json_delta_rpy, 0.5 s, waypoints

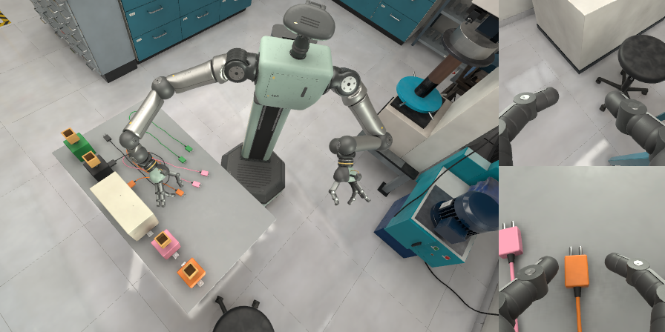R 502 -452 47, 37 69 -61, 89 -45 4, 40, tips 0 -30 145, 23 99 132, 0 28 147, -23 102 130. L 557 264 257, 81 12 -57, 15 -99 1, 39, tips 0 29 145, 23 -98 133, 0 -27 146, -23 -102 129. Base. Camera 951 -244 1220, -46 10 -88, -6 99 14

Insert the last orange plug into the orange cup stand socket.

{"right": {"position": {"x": -0.8, "y": -0.6, "z": -7.8}, "rotation": {"roll": -0.4, "pitch": 0.3, "yaw": 5.4}, "grip": 0.32, "thumb": {"thumb_x": 0.0, "thumb_y": -0.2, "thumb_z": -0.6}, "index": {"index_x": 0.0, "index_y": 3.9, "index_z": -3.6}, "middle": {"middle_x": 0.0, "middle_y": -0.1, "middle_z": -0.9}, "ring": {"ring_x": 0.0, "ring_y": 1.0, "ring_z": -0.6}}, "left": {"position": {"x": -0.2, "y": 0.6, "z": -0.1}, "rotation": {"roll": 0.1, "pitch": -0.1, "yaw": -0.1}, "thumb": {"thumb_x": 0.0, "thumb_y": 0.4, "thumb_z": 0.1}, "index": {"index_x": 0.0, "index_y": -4.0, "index_z": -3.8}, "middle": {"middle_x": 0.0, "middle_y": -0.1, "middle_z": -0.1}, "ring": {"ring_x": 0.0, "ring_y": 0.6, "ring_z": 0.2}}, "base": {"forward": 0.2, "left": -0.2, "turn_left": 0.0}}
